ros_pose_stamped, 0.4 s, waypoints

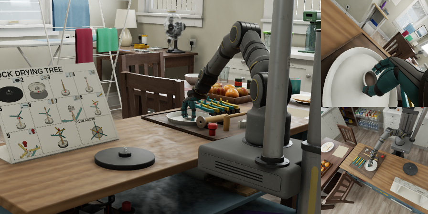R 590 -237 23, 0 0 -100, 97 -25 0, 44, tips 13 11 104, 18 67 105, 3 67 105. Base. Camera -724 1235 495, 69 -69 -21, -70 -71 2
pose: {position: {x: 0.5898, y: -0.2371, z: 0.0231}, orientation: {x: 0.792, y: 0.610, z: 0.000, w: 0.001}}
gripper: {position: 0.0438}
thumb: {thumb_x: 0.0129, thumb_y: 0.0106, thumb_z: 0.1044}
index: {index_x: 0.0182, index_y: 0.0671, index_z: 0.1054}
middle: {middle_x: 0.0034, middle_y: 0.0669, middle_z: 0.1051}
base: {forward: 0.0000, left: 0.0000, turn_left: 0.000}

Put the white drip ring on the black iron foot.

pose: {position: {x: 0.5900, y: -0.2373, z: 0.0584}, orientation: {x: 0.792, y: 0.610, z: 0.000, w: 0.000}}
gripper: {position: 0.0285}
thumb: {thumb_x: 0.0138, thumb_y: 0.0244, thumb_z: 0.1025}
index: {index_x: 0.0171, index_y: 0.0572, index_z: 0.1044}
middle: {middle_x: 0.0034, middle_y: 0.0600, middle_z: 0.1041}
base: {forward: 0.0000, left: 0.0001, turn_left: 0.000}
